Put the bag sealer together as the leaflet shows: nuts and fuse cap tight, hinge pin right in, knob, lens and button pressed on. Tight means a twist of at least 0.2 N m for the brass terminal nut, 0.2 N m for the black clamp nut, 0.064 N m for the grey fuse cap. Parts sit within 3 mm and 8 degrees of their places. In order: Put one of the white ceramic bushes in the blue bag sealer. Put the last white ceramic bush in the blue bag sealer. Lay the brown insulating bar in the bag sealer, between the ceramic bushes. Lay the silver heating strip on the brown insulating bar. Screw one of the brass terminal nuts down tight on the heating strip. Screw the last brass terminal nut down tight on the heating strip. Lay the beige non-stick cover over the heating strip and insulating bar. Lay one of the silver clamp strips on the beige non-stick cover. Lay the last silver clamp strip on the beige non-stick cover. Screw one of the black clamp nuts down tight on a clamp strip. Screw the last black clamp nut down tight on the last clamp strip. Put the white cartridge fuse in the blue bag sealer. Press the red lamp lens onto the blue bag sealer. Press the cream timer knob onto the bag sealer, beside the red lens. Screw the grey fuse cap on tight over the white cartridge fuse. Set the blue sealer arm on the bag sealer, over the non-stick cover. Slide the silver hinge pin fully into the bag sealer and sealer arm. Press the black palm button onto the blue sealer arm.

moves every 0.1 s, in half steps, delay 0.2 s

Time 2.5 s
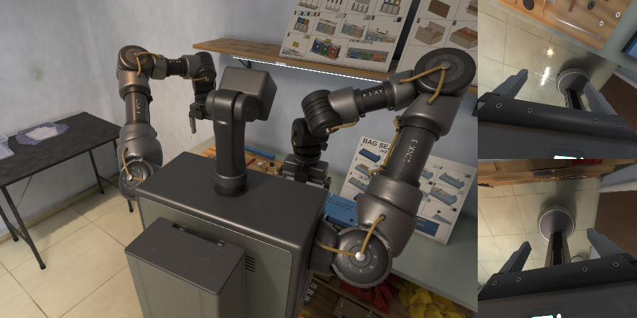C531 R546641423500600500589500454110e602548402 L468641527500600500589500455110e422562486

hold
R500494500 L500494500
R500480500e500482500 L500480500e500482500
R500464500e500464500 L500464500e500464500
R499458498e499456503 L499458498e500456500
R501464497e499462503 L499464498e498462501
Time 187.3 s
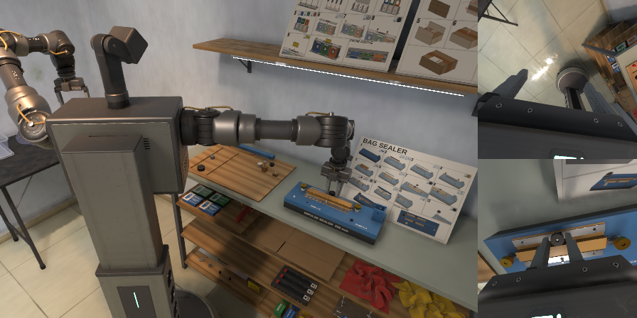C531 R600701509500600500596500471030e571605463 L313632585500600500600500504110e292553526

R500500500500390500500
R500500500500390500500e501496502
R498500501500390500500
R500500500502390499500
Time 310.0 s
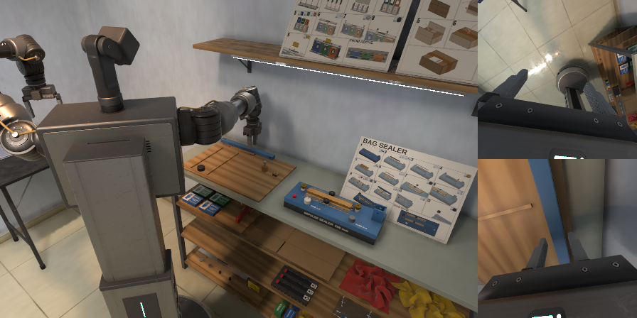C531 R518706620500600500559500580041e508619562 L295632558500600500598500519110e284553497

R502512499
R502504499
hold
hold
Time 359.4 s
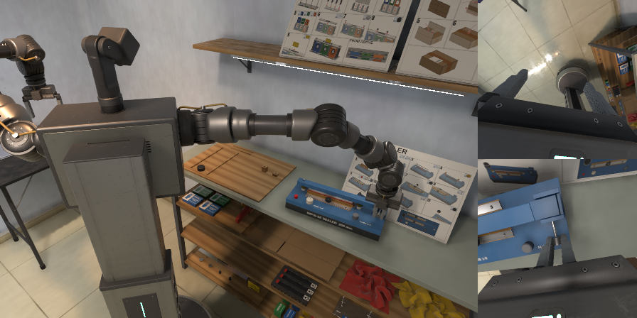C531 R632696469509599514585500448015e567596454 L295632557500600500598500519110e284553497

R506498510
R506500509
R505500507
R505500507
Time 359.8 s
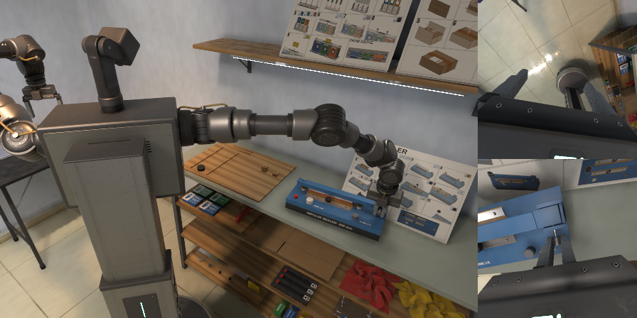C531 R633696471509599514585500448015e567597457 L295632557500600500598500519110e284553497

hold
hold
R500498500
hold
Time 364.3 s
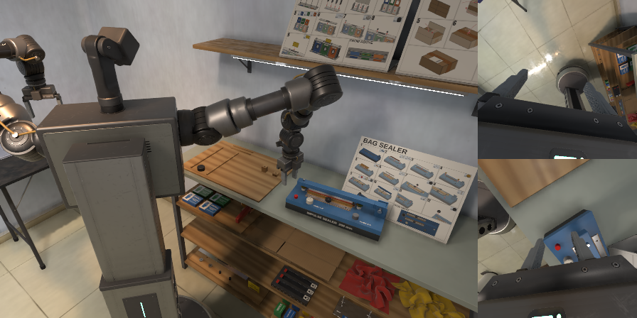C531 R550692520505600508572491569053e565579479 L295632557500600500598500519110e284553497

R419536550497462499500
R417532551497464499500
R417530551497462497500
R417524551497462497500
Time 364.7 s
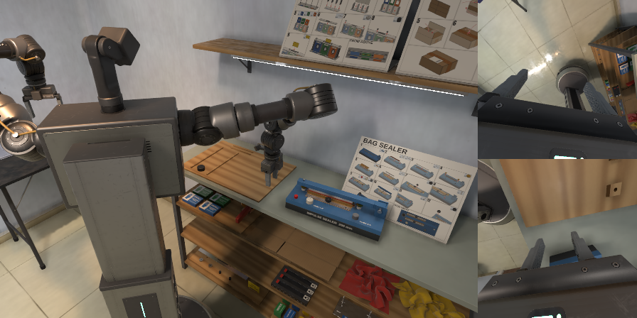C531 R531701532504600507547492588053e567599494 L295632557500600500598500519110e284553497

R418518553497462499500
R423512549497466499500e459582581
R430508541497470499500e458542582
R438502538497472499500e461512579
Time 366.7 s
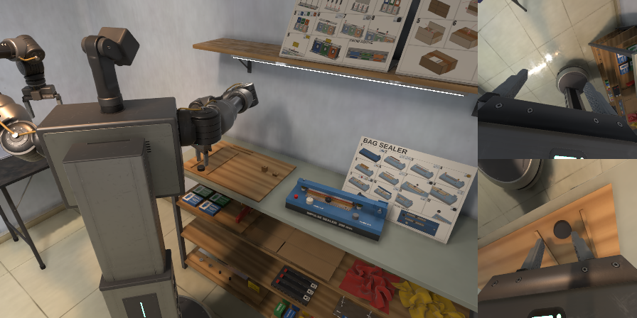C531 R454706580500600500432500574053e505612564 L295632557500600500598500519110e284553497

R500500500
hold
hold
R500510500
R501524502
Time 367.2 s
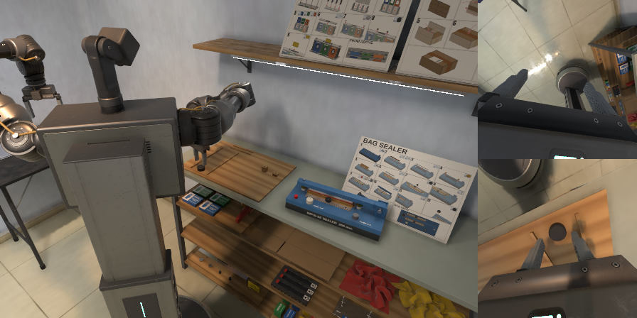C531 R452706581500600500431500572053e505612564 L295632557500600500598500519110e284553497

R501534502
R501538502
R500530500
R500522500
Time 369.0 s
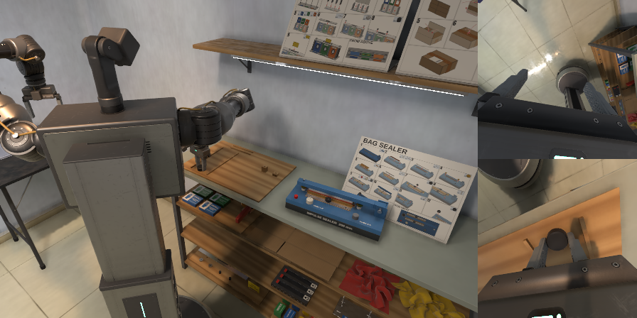C531 R453714581500600500431500572039e504618564 L295632557500600500598500519110e284553497

R563462468500474500500
R582468458500466500500
R588478456498462501500
R590482455498462501500e586478450
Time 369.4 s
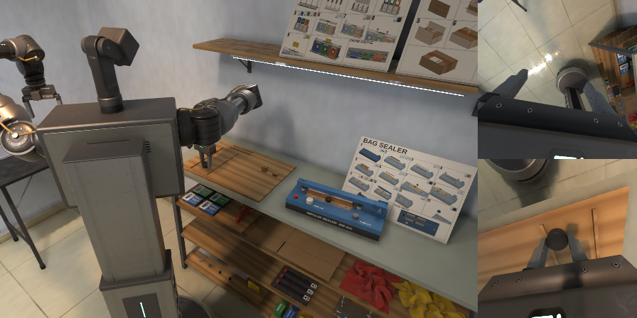C531 R464707575500600501420499559039e517612559 L295632557500600500598500519110e284553497

R588482456500462500500e583478445
R590482455499462498500e583482438
R589482453499462498500e579486434
R591480453500462500500
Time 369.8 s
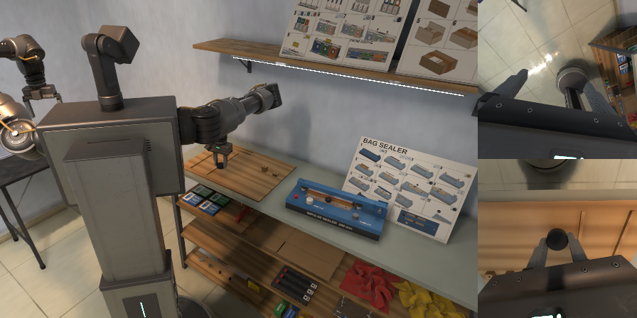C531 R483703565499600500406499534039e535608547 L295632557500600500598500519110e283553497

R592482454500462500500
R592482454499462498500
R590482455499462498500
R588482456500462500500
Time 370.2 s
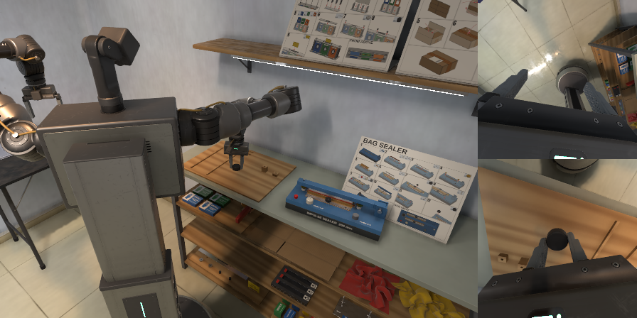C531 R503699555500600500400499506039e552606529 L295632557500600500598500519110e284553497

R588482456500462500500
R590482455499462498500
R590482455499462498500
R590482455500462500500
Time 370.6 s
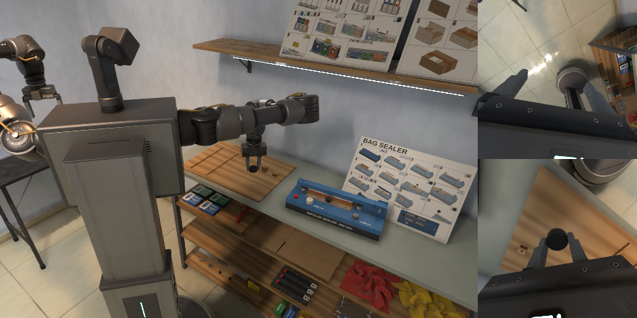C531 R522695546499600500403499477039e564607506 L295632557500600500598500519110e284553497

R589482453500462500500
R589482453499462498500e515502410
R590482455499462498500e510486418
R592482454500460500500e505470422 Le500498500
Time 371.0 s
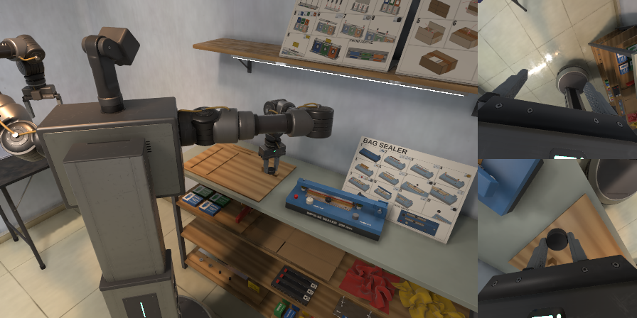C531 R541691536499600500413499451039e569609485 L295632557500600500598500519110e283553497

R590482455500460500500e500458431
R590484455499462498500e497450445
R586488457501464497500e494446453
R577494460502466499500e492448469
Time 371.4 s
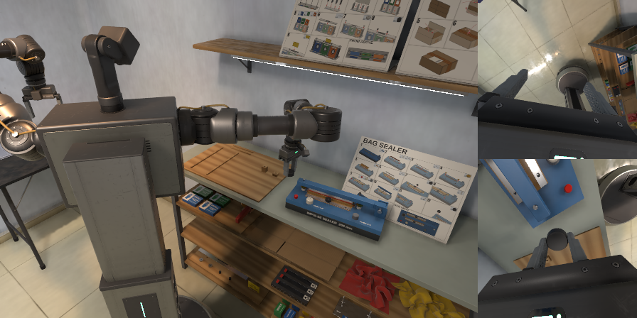C531 R561687526499600499430499429039e569600470 L295632557500600500598500519110e284553497

R562498471500472500500e494462481
R544500480499482498500
R525502488499490498500
R512500493500494500500
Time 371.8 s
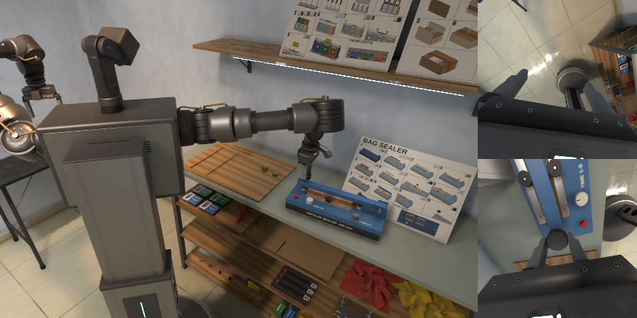C531 R575686519500600500446500416039e568592465 L295632557500600500598500519110e284553497

hold
hold
hold
hold
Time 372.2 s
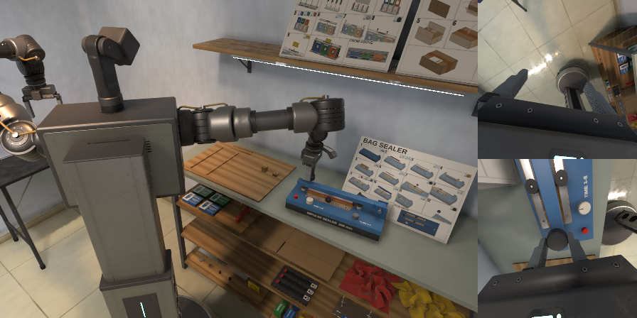C531 R576686518500600500448499415039e568592464 L295632557500600500598500519110e284553497

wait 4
R489504504
R478506509
R472508511502500499500
R476506510
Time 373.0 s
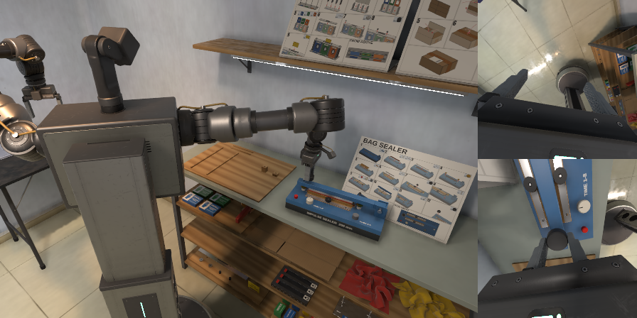C531 R574687519499600500448499415039e568592465 L295632557500600500598500519110e284553497

R485504506
R494502502
R500506500
R500510500
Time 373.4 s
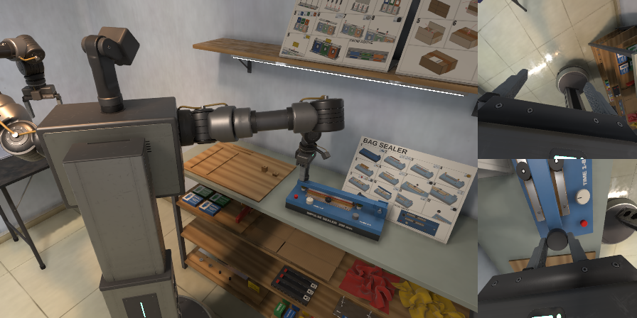C531 R571688521500600500448500415039e568593466 L295632557500600500598500519110e284553497

R500510500
R500508500
R500506500
hold
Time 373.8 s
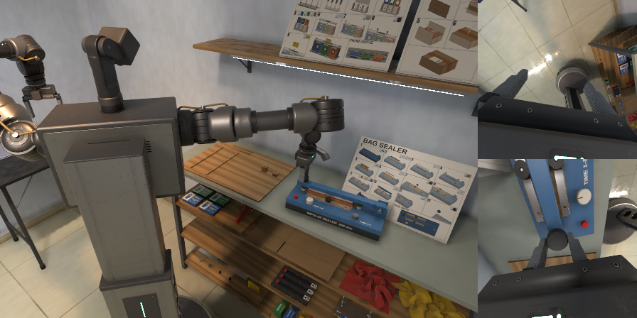C531 R571690521500600500448500415039e568593466 L295632557500600500598500519110e284553497

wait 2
R500504500
R500508500
R500512500
R500516500
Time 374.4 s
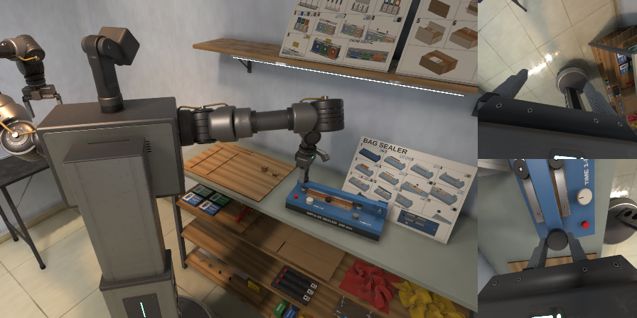C531 R571691521500600500448500415039e568594467 L295632557500600500598500519110e284553497

R500520500
R500524500
hold
hold
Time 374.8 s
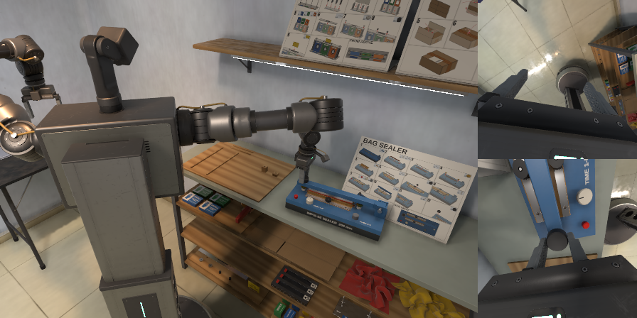C531 R571692521501600501448501415039e568594467 L294632557500600500598500519110e284553497

hold
R500516500
R500510500
R500502500
R500498500
R500496500
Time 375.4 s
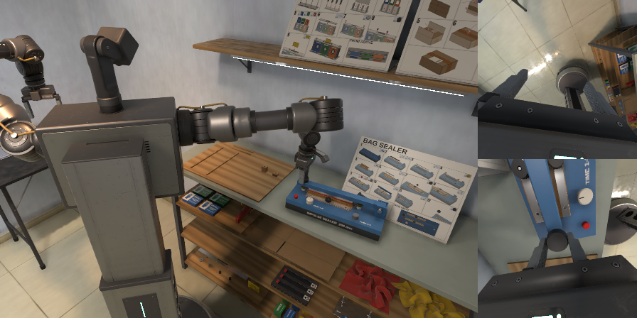C531 R571692521500600501448501415039e568594467 L294632557500600500598500519110e284553497

R500494500
hold
hold
hold
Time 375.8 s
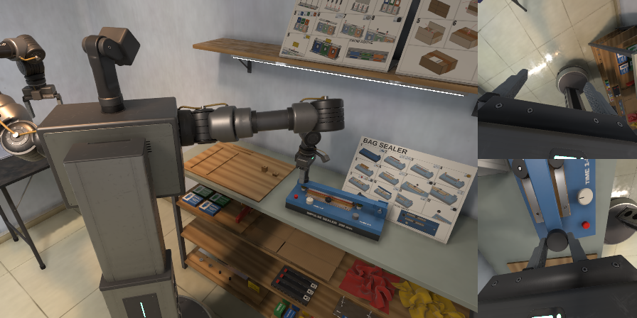C531 R571692521499600501448500415039e568593467 L295632557500600500598500519110e284553497

R500492500
R500486500
R499484498
R499484498
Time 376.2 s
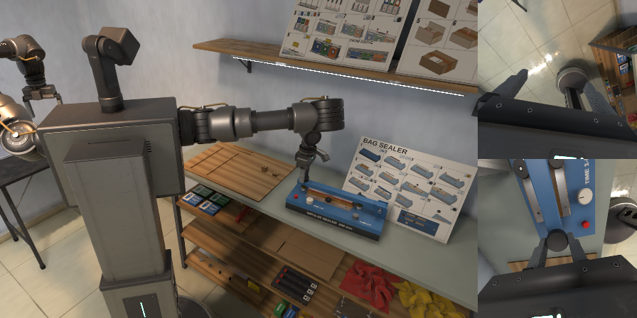C531 R571690521499600501448500415039e568593466 L295632558500600500598500519110e284553497

R497488499
hold
R498496501
hold
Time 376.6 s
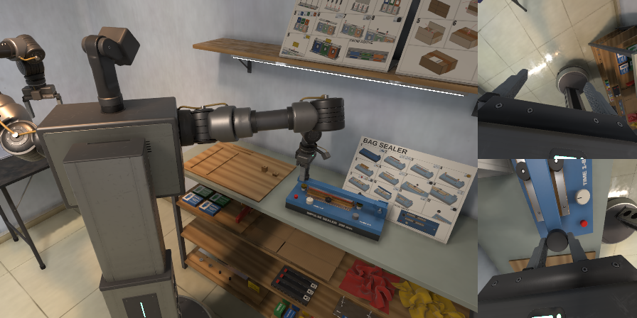C531 R571688521500600501448500415039e568592466 L295632557500600500598500519110e284553497

hold
R498498501
hold
R499504503
R501510504e501510508
R501512504e501510508
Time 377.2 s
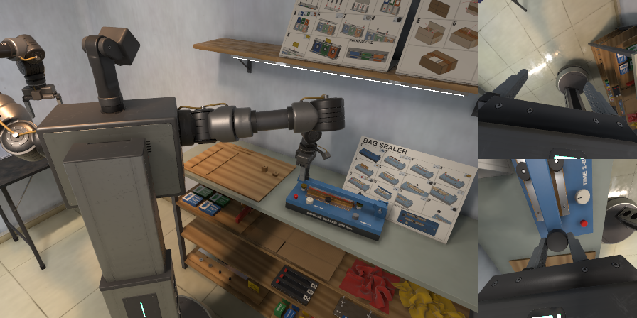C531 R571688521500600501448500415039e568592466 L295632557500600500598500519110e284553497

R501510504e501510504
R502506499e501506502
R502504499500500500510
R499500498500500500509
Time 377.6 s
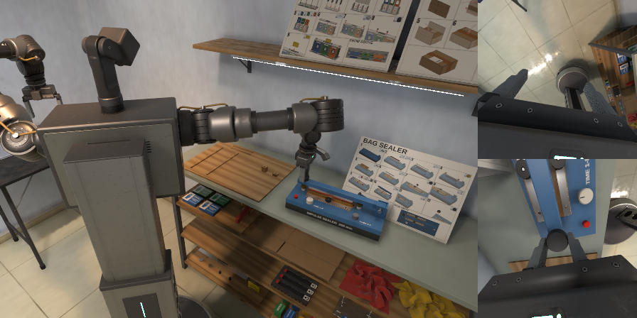C531 R571691522500600500448500415039e568594467 L295632558500600500598500519110e284553497

hold
hold
R500498500
R500486500
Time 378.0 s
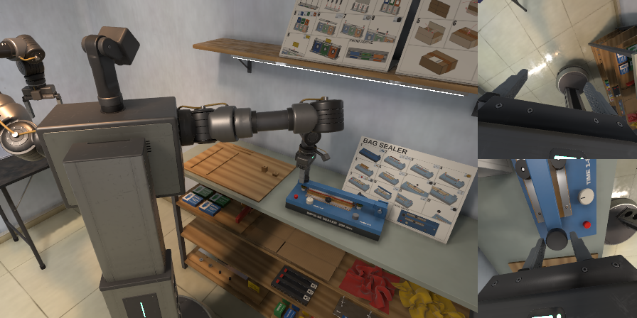C531 R571691522500600500448500415048e568594467 L295632557500600500598500519110e284553497

R500472494500500500512
R497460467e491468463
R494454438e483448442
R491456413e476450419
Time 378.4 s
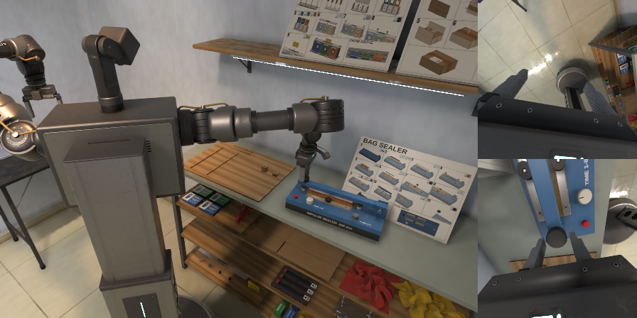C531 R571687521500600500448500415056e567591463 L295632558500600500598500519110e284553497

R491462402
R491466398 L499500498
R491468398
R490468401
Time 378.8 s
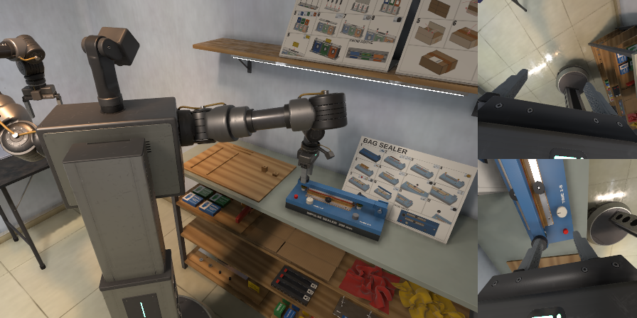C531 R569678502501600500448501415060e561581445 L295632557500600500598500519110e284553497

R491468402e446470414
R493472412e448478426 L500500500
R495478429e456486440
R495484450499500503500
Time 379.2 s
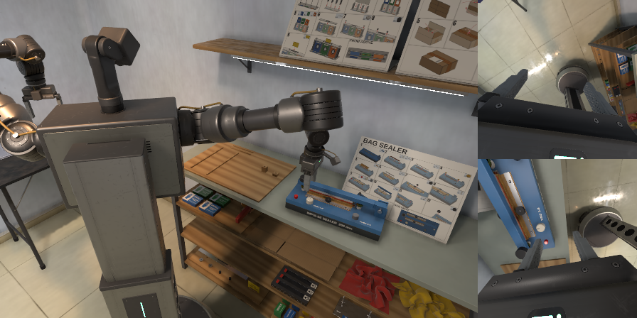C531 R568671481500600501448501415060e550574426 L295632557500600500598500519110e284553497

R498492473
R502496488
R501498497
hold
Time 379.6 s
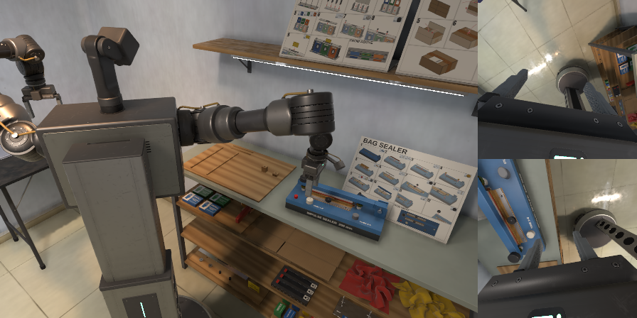C531 R567668471499600500448500415060e545573420 L295632557500600500598500519110e284553497

hold
R510500494
R524500486e500512494
R543500474e504552477
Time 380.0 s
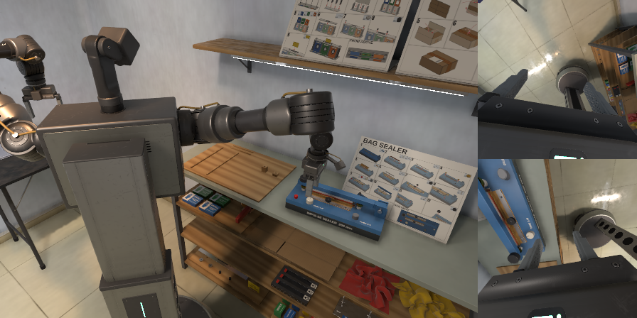C531 R568668470499600500448500415060e545573420 L295632557500600500598500519110e284553497

R559500463e503556475
R560502461e502518495
R552502468e502472514
R534500482e500448526 L498500501
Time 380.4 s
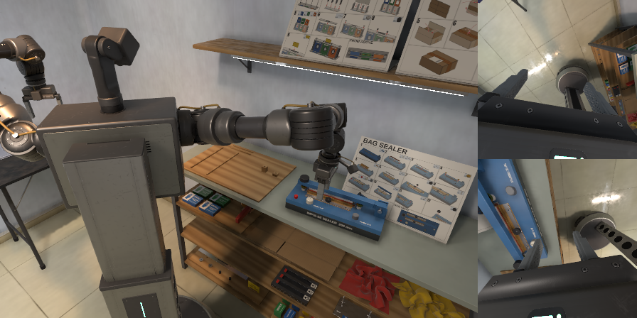C531 R578668464499600501448500415060e545580417 L295632557500600500598500519110e284553497

R521498487e497444529 L497502503
Re497464519
R503498497
hold
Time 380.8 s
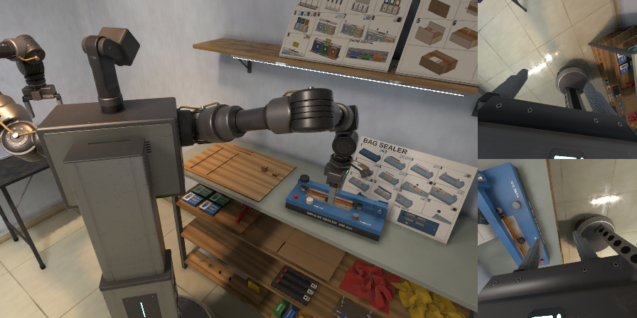C531 R584668461499600500448499415060e545570422 L295632558500600500598500519110e284553497

hold
hold
hold
hold
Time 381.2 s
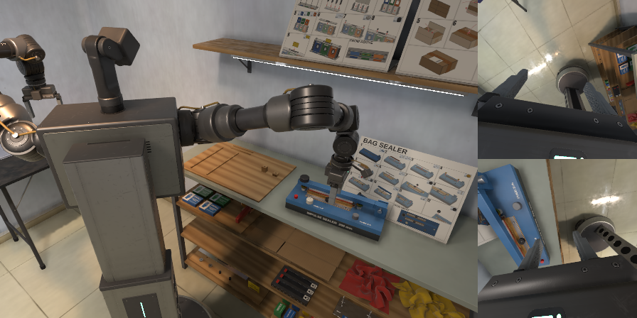C531 R584668460499600500448500415060e545570422 L295632557500600500598500519110e284553497

hold
hold
hold
hold
hold
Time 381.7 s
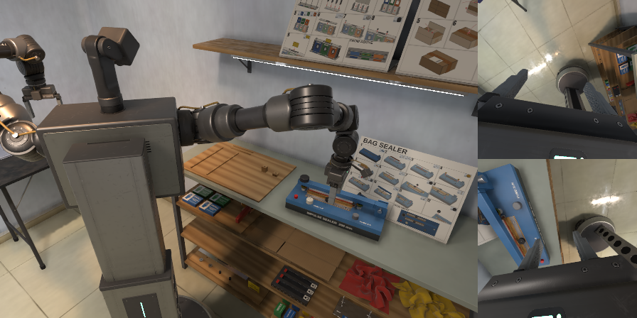C531 R584668460499600500448500415060e545570422 L295632557500600500598500519110e284553497

hold
hold
hold
hold
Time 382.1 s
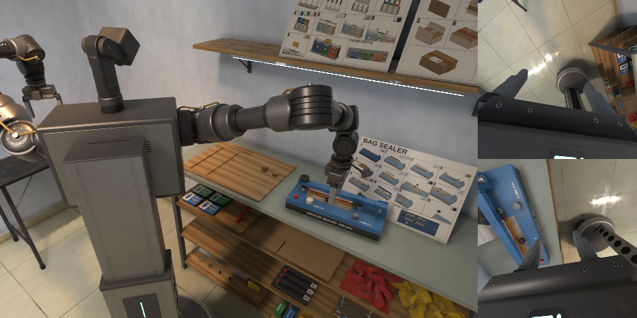C531 R584668460499600500448500415060e545570422 L295632558500600500598500519110e284553497

hold
hold
hold
hold
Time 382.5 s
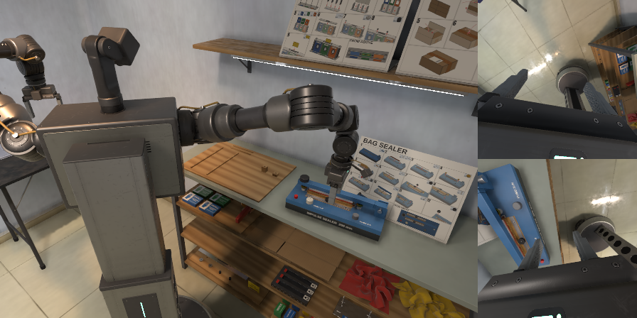C531 R584668460499600500448500415060e545570422 L295632558500600500598500519110e284553497

done
